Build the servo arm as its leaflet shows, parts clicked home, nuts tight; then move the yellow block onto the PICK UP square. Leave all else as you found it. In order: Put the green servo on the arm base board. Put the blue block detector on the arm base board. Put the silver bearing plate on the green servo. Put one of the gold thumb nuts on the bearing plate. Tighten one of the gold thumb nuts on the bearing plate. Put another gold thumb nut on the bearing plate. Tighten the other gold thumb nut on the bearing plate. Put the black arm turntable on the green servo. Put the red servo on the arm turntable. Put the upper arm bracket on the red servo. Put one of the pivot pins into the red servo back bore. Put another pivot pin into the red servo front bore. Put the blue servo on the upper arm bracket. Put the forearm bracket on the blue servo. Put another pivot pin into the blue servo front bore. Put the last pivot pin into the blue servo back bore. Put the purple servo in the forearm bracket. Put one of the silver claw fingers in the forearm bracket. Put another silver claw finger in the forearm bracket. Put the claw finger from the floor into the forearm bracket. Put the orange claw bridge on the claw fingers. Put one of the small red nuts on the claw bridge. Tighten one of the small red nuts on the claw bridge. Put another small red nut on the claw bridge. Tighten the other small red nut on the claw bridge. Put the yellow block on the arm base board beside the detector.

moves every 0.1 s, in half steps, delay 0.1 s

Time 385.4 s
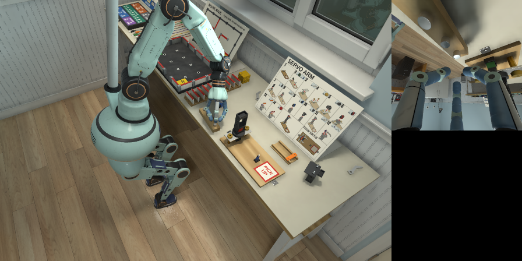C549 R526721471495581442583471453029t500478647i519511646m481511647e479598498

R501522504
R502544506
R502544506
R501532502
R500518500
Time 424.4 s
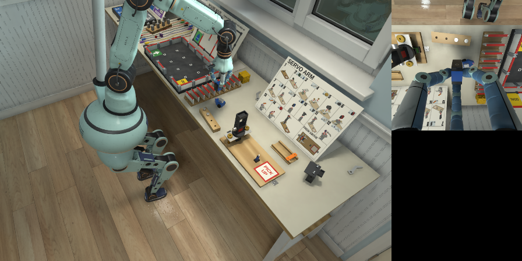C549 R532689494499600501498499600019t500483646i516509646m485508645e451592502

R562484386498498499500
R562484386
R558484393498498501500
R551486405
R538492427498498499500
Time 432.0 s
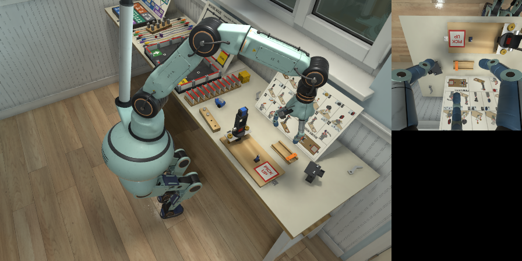C549 R592678415500600498497502600095t500444647i548528646m452528646e510604448

B514461500
B514461500
B514461501
B514461501
B513463500
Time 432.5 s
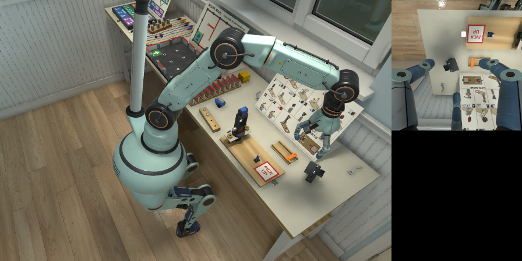C549 R608678399500600498497502600095t500444647i548528646m452528646e526604432

B513464500
B512465501
B512466501
B511468500
B511470500
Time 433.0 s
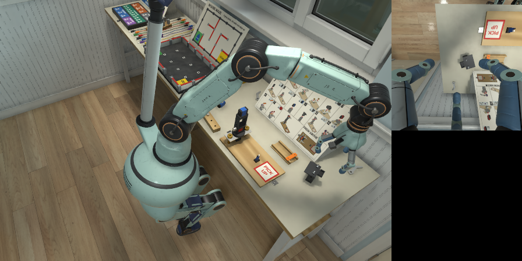C549 R623678385500600498497502600095t500444647i548528646m452528646e540604417

B510472500
B509474501
B508477501
B508479500
B507481500
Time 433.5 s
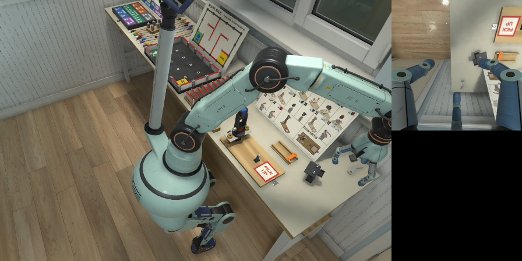C549 R633678374500600498496502600095t500444647i548528646m452528646e551604406

B506484500
B505487500
B503490500
B502492500
B502495500
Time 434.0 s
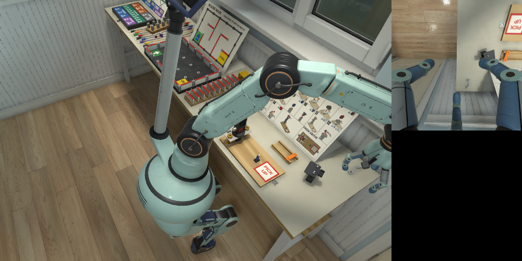C549 R639678368500600498496502600095t500444647i548528646m452528646e558604400

hold
hold
hold
hold
hold
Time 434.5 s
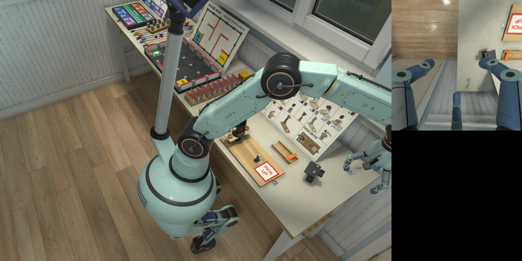C549 R640678368500600498496502600095t500444647i548528646m452528646e559604399

hold
R494510516500516500500
R487522535502534499500
R479534553502550499500
R474542565502564499500
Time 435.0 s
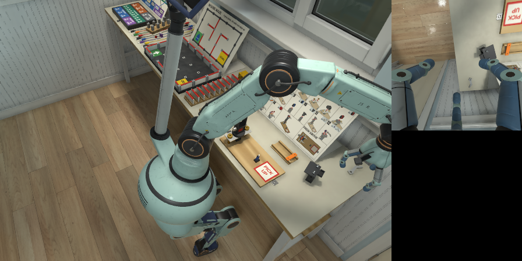C549 R638680371500600498509502600095t500444647i548528646m452528646e557603401

R472546572502572499500
R472546574502572499500
R471548576502572499500
R472546574502570499500
R475546567502566501500
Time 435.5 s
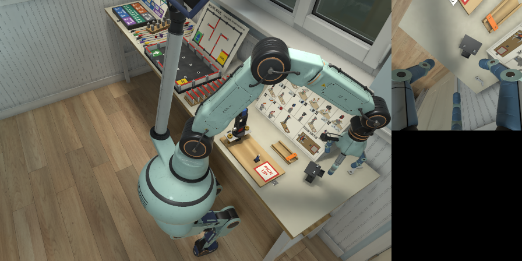C549 R630694393500600500572500569095t500444647i548528646m452528646e551599408

R478548556502556501500
R485560535502538499500
R493570519502520499500
R498566507
R501552502
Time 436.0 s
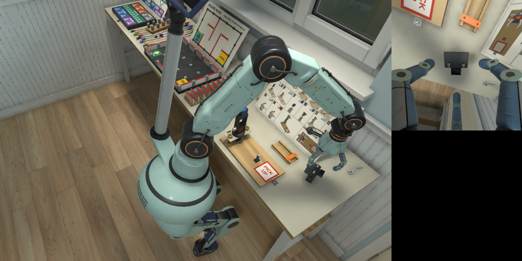C549 R625708403500600501592500539095t500444647i548528646m452528646e552600412

R500528500
hold
hold
hold
hold
R498522499
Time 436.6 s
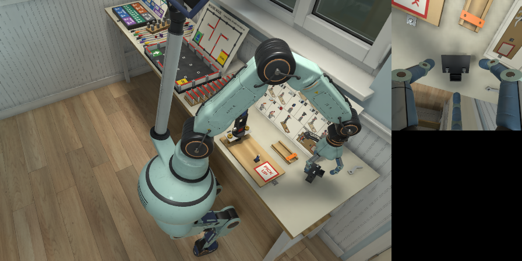C549 R625715404500600501592499538095t500444647i548528646m452528646e555602412

R496544499
R498544499
R500532500
R500518500
hold
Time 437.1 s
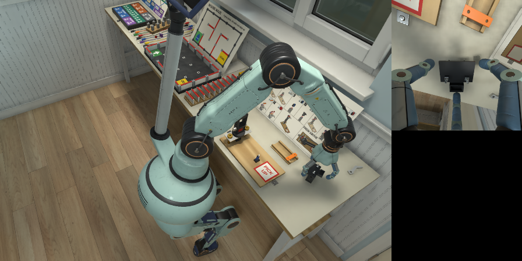C549 R625724403500600501592500539095t500444647i548528646m452528646e559604411

hold
Rt500507500i494497500m506497500
Rt500513500i489494500m511494500
Ri489494500m511494500
Rt500511500i489494500m511494500
Rt500501500i498498500m501499500
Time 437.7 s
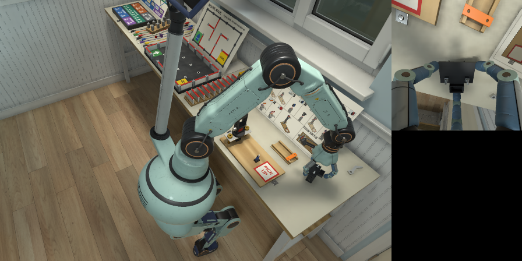C549 R625724403500600501592499539076t500454647i540524647m461523646e559605411

Rt500504499i494494499m504497499
Rt500508498i489491498m509495498
Rt500509498i488491498m510495498
Rt500512498i486490497m512494498
Rm511494498
Ri486489497m510494498
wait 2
R500480500
R500460500
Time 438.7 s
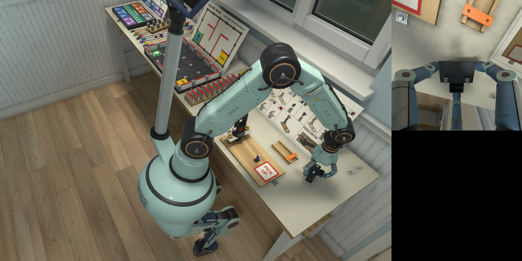C549 R625724403500600501592500539072t500455646i539523647m464521646e559605411

R498444501
R497436503500498500500i487488497m510495498
R486432510500486500500
R472436520500470500500
R455446533501450502500
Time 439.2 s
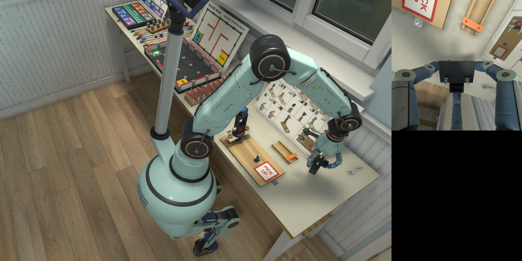C549 R623708405501600501589499545072t500455646i540523647m464521646e551599412

R443456540501436502500
R436460546500428500500
R432460547498426501500
R432460547499424502500
R432460547501424502500
